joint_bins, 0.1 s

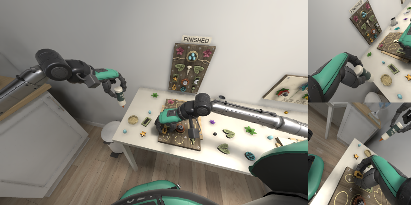R joints 34 70 -50 135 69 -53 -5, 338 -124 57, -1 1 -100, 47 88 0, 21, tips 15 28 125, 24 63 126, 6 66 125, -10 40 61, -22 40 56. L joints 62 48 -51 119 65 -65 16, 479 58 206, 12 -13 -98, -69 70 -18, 28, tips 15 -25 124, 24 -68 125, 6 -68 125, -10 -43 56, -22 -42 51. Torso joints 301. Base. Head -12 42. Camera 111 -18 498, 68 -15 -72, -21 -98 1

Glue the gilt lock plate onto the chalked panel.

125 133 127 130 127 132 128 16 128 128 128 128 128 128 128 128 128 128 128 128 128 128 128 128 128 128 128 128 128 128 34 128 128 128 128 128 128 128 128 128 128 128 128 128 128 128 128 128 128 128 128 128
